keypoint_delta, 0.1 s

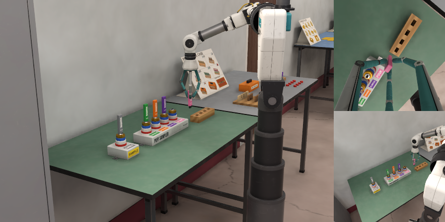R 117 643 2411, 0 100 0, 85 0 -53, 18, tips 0 -14 200, 14 8 199, -14 8 200. Base. Camera 795, 0 29 96, 100 2 0

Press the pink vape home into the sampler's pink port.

R454476460513499493487499508t500506498i496497499m506495498 B500500500
